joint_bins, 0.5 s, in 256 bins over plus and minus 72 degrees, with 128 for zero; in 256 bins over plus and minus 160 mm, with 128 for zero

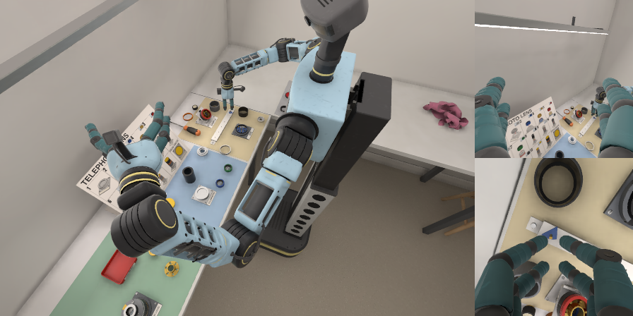R joints 50 49 -68 96 -116 83 107, 464 -233 61, 0 0 -100, -45 89 0, 13, tips 19 -15 131, 19 14 131, -19 14 131, -19 -14 131. L joints 18 60 53 103 120 -89 72, 378 412 603, 69 -72 -7, -72 -69 6, 112, tips 19 66 131, 19 -66 131, -19 -66 131, -19 66 131. Torso joints 785. Base. Camera 70 616 937, 21 -52 -83, -93 -37 0

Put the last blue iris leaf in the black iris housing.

126 126 129 123 126 125 136 30 128 128 128 128 128 128 128 128 128 128 128 128 128 128 128 128 128 128 128 255 128 128 128 128 128 128 128 128 128 128 128 128 128 128 128 128
